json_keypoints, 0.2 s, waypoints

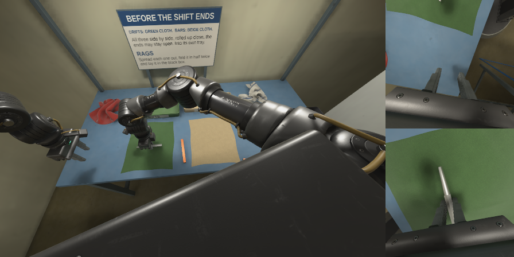R 486 69 18, 0 0 -100, 95 -30 0, 15. L 493 329 141, 0 0 -100, -95 30 0, 40. Base. Head -23 57. Camera 115 -27 672, 50 -21 -84, -39 -92 0
{"right": {"points": [485.8, 68.3, 138.2, 469.0, 74.1, 18.2, 502.6, 63.6, 18.2]}, "left": {"points": [492.1, 328.3, 260.5, 464.1, 337.6, 140.4, 521.4, 319.6, 140.6]}, "base": [0.0, 0.0, 0.000], "head": [-0.401, 1.001]}

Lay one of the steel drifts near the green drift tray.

{"right": {"points": [484.3, 68.7, 136.5, 471.4, 73.3, 16.5, 497.5, 65.1, 16.5]}, "left": {"points": [493.0, 327.8, 260.6, 463.9, 336.8, 140.7, 521.5, 319.4, 140.5]}, "head": [-0.399, 1.001]}
